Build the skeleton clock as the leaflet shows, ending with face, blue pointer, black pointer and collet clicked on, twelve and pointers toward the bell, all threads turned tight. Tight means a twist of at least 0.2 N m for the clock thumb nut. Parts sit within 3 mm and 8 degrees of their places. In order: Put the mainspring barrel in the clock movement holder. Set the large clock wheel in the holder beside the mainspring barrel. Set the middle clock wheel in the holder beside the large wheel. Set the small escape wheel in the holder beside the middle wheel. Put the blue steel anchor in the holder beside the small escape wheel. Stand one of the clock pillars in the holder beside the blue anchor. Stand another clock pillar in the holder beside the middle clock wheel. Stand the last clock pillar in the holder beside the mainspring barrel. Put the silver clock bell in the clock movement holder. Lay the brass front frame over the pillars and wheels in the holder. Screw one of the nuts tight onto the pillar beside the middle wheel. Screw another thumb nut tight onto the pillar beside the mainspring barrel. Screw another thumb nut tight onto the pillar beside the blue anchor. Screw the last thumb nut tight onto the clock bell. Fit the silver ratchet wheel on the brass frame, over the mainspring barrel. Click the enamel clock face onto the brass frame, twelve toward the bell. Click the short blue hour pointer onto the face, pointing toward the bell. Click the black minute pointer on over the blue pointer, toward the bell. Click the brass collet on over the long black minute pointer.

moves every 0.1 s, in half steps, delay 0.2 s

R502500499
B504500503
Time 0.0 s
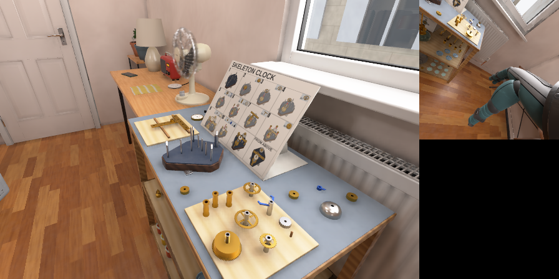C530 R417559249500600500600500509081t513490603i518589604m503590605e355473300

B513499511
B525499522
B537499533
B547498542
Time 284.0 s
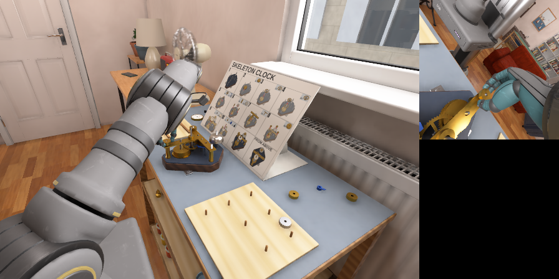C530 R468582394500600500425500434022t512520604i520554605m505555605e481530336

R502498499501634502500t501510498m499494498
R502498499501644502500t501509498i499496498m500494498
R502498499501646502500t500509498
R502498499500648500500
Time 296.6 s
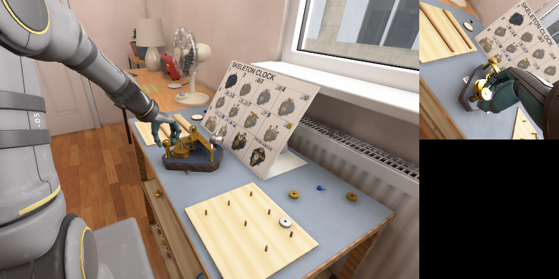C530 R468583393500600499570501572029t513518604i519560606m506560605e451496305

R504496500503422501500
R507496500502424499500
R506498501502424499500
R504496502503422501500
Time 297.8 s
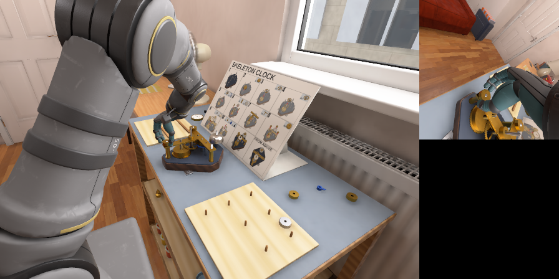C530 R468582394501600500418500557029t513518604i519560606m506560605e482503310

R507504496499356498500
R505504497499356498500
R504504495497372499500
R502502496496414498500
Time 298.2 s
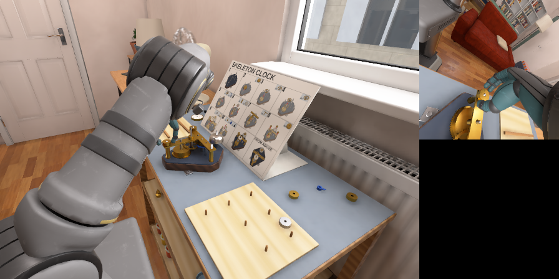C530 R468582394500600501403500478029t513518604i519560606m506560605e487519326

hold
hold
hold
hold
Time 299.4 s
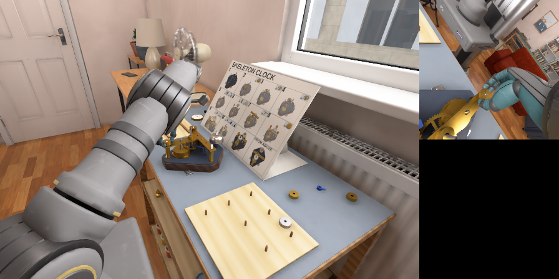C530 R468582393500600500428500430020t513521605i520554605m506555606e480530336

R502498499500586500500t501512497i499496499m499496498
R500498500500614500500m499495498e533420423
R502498499501634502500i499495499m499494498
R502498499501644502500
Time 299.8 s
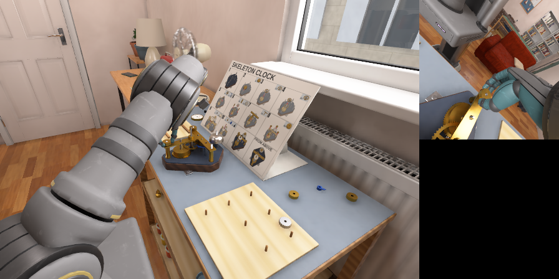C530 R468582394500600500410500457019t512523604i520553605m505555605e484526332

R502498499501646502500
R502498499500646500500
R503498498500646500500
R503498498500644500500
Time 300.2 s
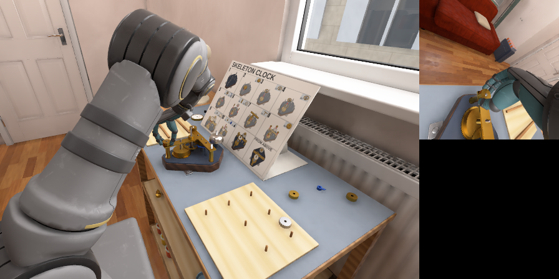C530 R468582394500600500407500536018t513522604i520553605m505554605e486510316

R505498497502632499500
R505500497502618499500
R504500495502606499500
R502498496502594499500
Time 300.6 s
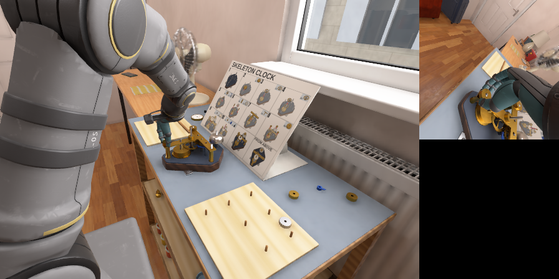C530 R468582394500600499460501592018t512523604i520553605m505555605e474498304

R501498497502584499500t501508498i499493498
R501498497502578499500
R501498497502580499500
R502498499499588498500
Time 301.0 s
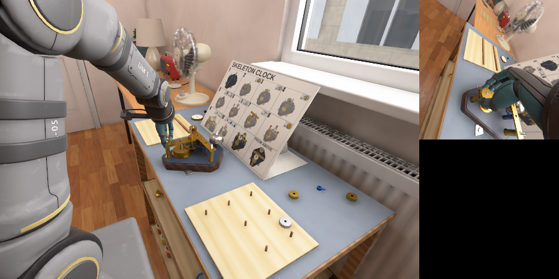C530 R468582393499600499513501599018t513524604i520554606m505556605e461494301

R503498501501598497500
R504498500500612496500
R504498500499628494500
R503496498499638494500
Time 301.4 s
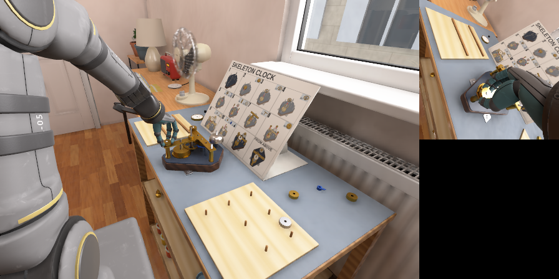C530 R468582394497600500560502580018t513525604i521554606m505556605e454495303

R503496498499644494500e443558590
R501498497500646496500
R501498497499646498500
R498498497499646498500
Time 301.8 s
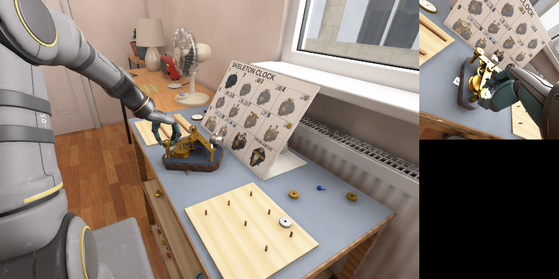C530 R469582394499600500599501515018t513522604i521553605m505554605e446500313

R500498496499644498500
R498498497497614499500
R498498497498570501500
Rt505510498
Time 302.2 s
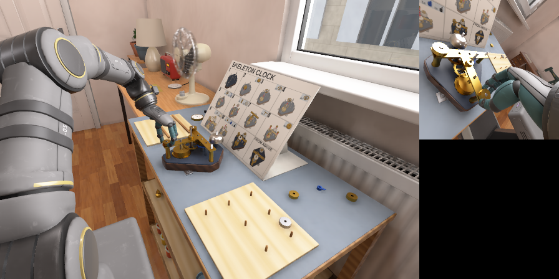C530 R469582394500600501577500437018t510523604i521552605m505554605e442515330

hold
Rt505509498i498494498m501497499
Rt506510498i498493498
R502498499t504507498i499495498m500498499
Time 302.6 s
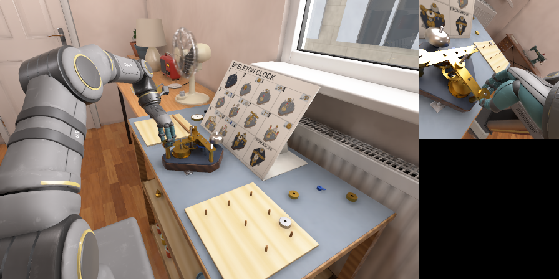C530 R468582393500600500563500422018t510523604i520553605m505553605e444521335

R502498499500498500500t501502500i500498500m499499500
R504498500500496500500t500499500i500501500m499500500
R504498500500494500500t500498500i500501500m500501500
R503498501500490500500t500498500i500502500m500502500
R502500499500472500500t500498500i500503500m500503500
R502500499500446500500t500497500i500504500m500504500
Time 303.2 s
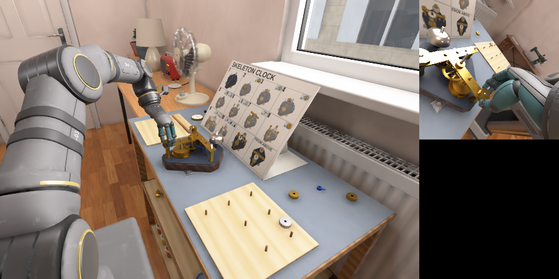C530 R468582394500600500564500423020t510521604i521555606m505554605e444521335

R502500499500416500500t500498500
R500498500500394500500t501499500i500503500m500503500
R499498498500382500500t502500500
R499498498500376500500i499501500
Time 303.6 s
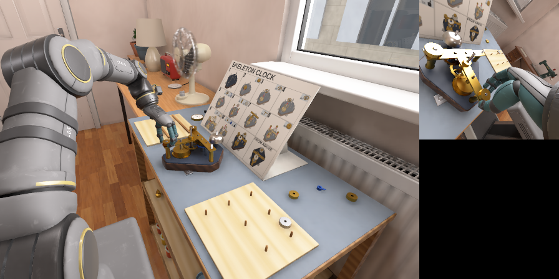C530 R469582394500600500581500442027t510519604i521558606m505558605e442516331

R499498498500374500500t502500500
R499498498500372500500
R499498498500372500500
R498498497500382500500
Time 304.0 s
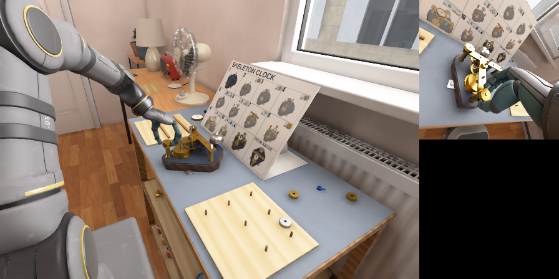C530 R469582394500600500600500507028t512519604i520560606m505560605e443503317

R498498497503418501500
hold
hold
R503498501500496500500
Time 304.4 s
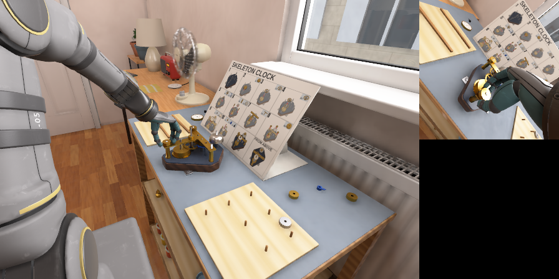C530 R468582394500600499575500567028t512519604i520560606m505560605e450496306

hold
hold
Ri500498499
R503500498t500504500i500494499m501496500
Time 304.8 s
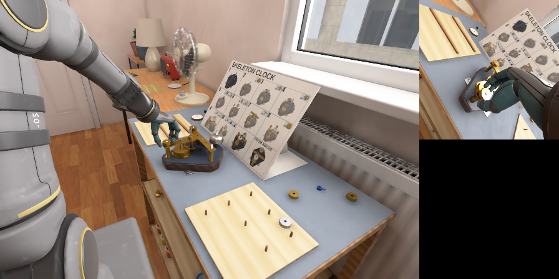C530 R468582394500600500570500572028t512519604i520560606m505560605e450496305

Ri500495500
R506500499m500496500
Rt500503500i500502500m500495500
Rt500499500i500499500m500499500
R502498499t501510497i499494498m500496498
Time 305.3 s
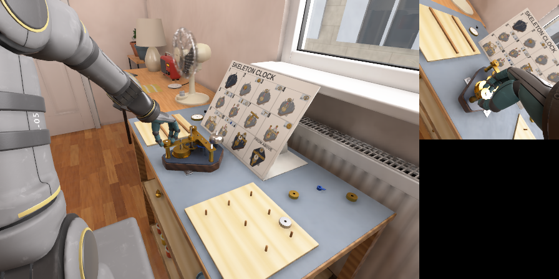C530 R468582394500600500570500572022t512522604i520556605m506556605e450496305

Rt502520494i499489497m499492496
Rt503524491i499488496m499490495
Rt502518494i499491497m500493497
Rt502518494i498490497m500493497
Rt503521493i498488497m500491497
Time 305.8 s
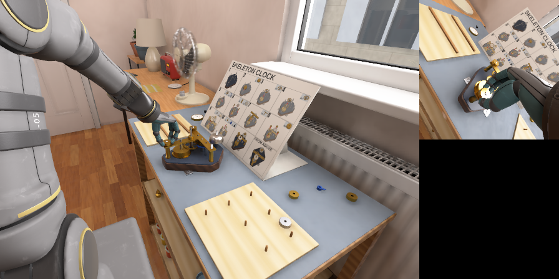C530 R468582394500600500570500572017t512524604i520555605m505553604e451496305

Rt502519493i498489497m500492497
Rt502518494i499490497m500493498
hold
Rt503520493i499489497m499492497
Rt503523491i498488496m499491496
Rt503526490i498487495m499490495
Rt504527489i497486495m500489495
R502498499501518502500
R502498499501548502500t504524490i498487495m500491496
R503498501500576500500t504527489i498486495m499490495
R503498501500592500500m499489495
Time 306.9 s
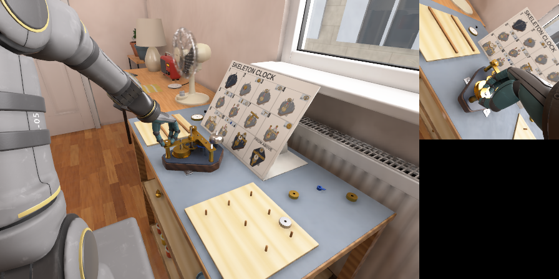C530 R468582394500600500571500570017t512524604i520554605m505553604e450496305

R503498498500582500500t507526489
R503498498500554500500t510526489
hold
Rt512526489
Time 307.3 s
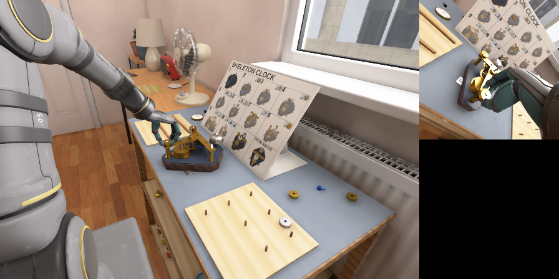C530 R468582394500600500594500533016t506525603i520552605m505554605e446500312

hold
Rt513527489
Rt510521493i498491497m500491496
R502498496500498500500t503507498i499497499m500497499
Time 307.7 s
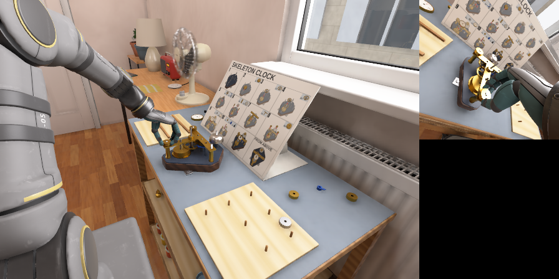C530 R468582394500600500597500522016t507525603i520552605m505554605e445501314

Rt499500500i500501500m500501500
R501498497500496500500t500499500i500501500
R501500497500492500500t500498500i500501500m500502500
R499500498500472500500t500498500i500502500m500502500
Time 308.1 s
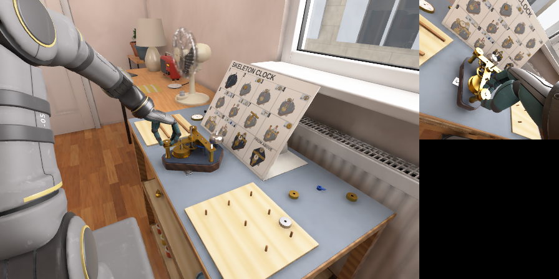C530 R468582394500600500597500523018t507524604i520554605m505555605e445501314

R501500497500448500500t501495500i500504500m500505500
R502498499500416500500t503496500i500505500
R502498499500396500500t505497500m500503500
R499498498500414500500t504499501i500502500
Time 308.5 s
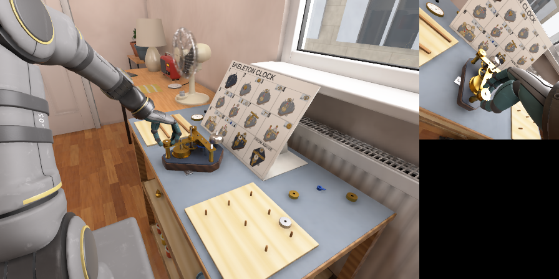C530 R468582394500600500593500536023t507521604i520557605m505557605e446499312

Rt503500501
hold
R502498499
Rt501500500
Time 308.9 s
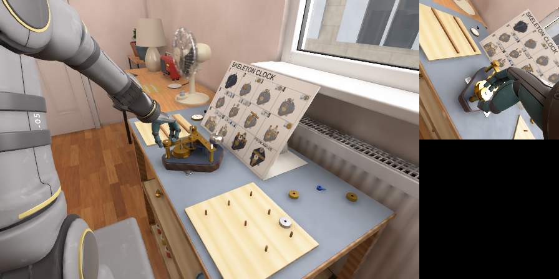C530 R468582393500600500567500575030t511518604i520560605m505560605e451495304

hold
Rt501506500i500495500m500496500
Rt500505500
Rt500505500m500496500
Rt500505500i500495500m500496500
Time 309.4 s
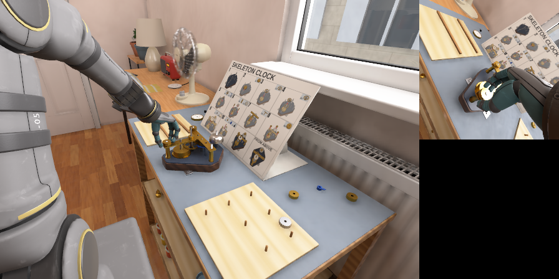C530 R468582394500600500565500576028t512519605i520559605m505560605e452495304

Rt500500499i499500500m500500501
Rt501511497i499495499m500495499
Rt502521492i498490496m499490495
Rt503528488i498486495m499486493
hold
Rt503527489i498486496
hold
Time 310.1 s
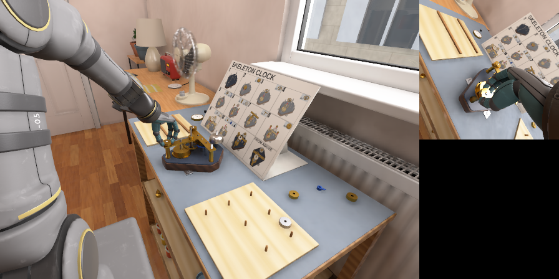C530 R468582394500600500565500576017t513526604i520554605m504556605e451495304

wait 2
R503500498500530500500
R503500498500562500500
R503500498500588500500
R503498498500594500500e459532551
R503498498500570500500
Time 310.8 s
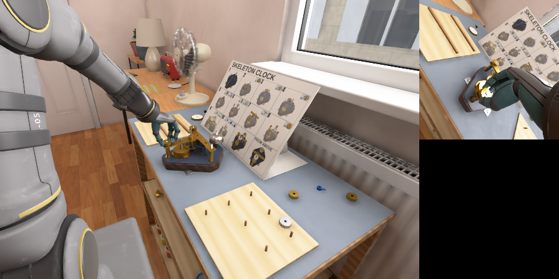C530 R468582394500600500575500567016t512526604i521554605m504555604e450496306

hold
R504498495t511526489i496487495m500487495
hold
hold
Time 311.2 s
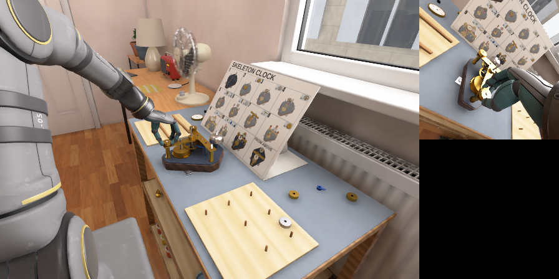C530 R468582394500600500595500531015t507527603i521554605m505555604e445500312

hold
R503498498500530500500t512526489i498485494
R503498498500554500500
R502500499500552500500
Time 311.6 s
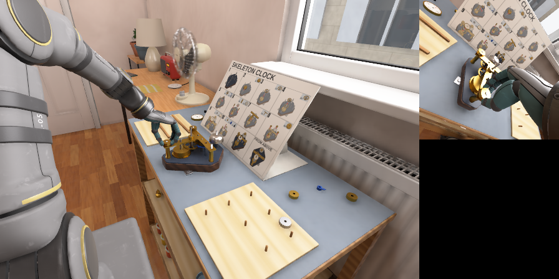C530 R468582394500600500596500529015t507526603i520554605m505555604e445500313

R502498499500532500500t514527488
hold
hold
hold
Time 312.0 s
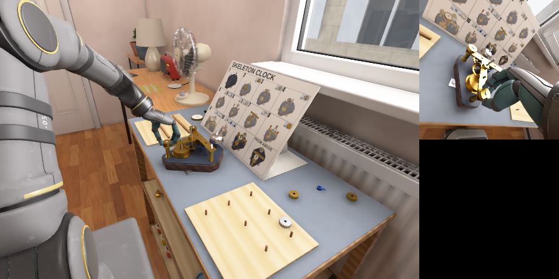C530 R468582394500600500600500504015t506526603i521553605m505554604e443504317

Rt516527488
R502498499500518500500
R502498499500546500500t517527487
R503498501500554500500
R501498502500542500500t517527487i496484494
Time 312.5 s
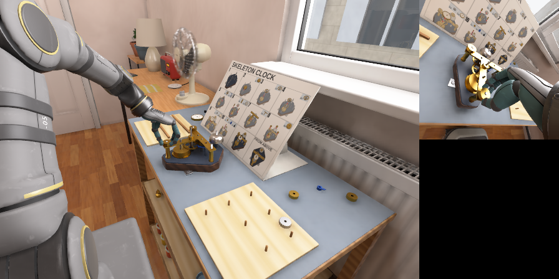C530 R468582393500600500600500502015t507526603i521553605m505554604e443504318

hold
Rt518527487i495483493
hold
hold
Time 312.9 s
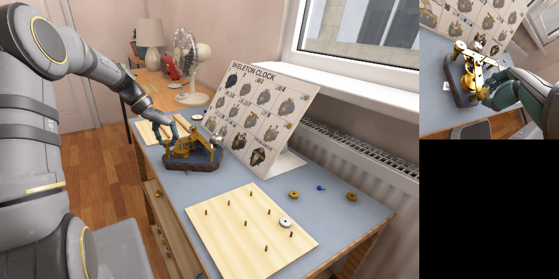C530 R468582393500600500598500479014t507527603i522554605m505553604e441508323

R504498502501530502500
R504498502501554502500
R504498502500554500500
hold
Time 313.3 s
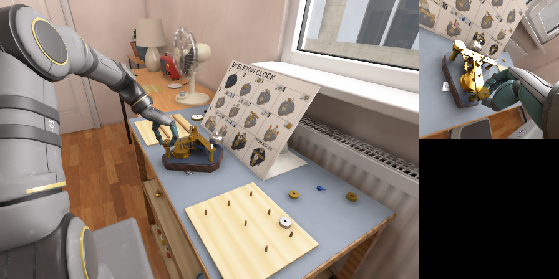C530 R468582393500600500597500475014t507527603i521555605m505553604e441509323

Rt518526487m500493497
hold
hold
R507498507503498501500t512520492i498486495m499495498
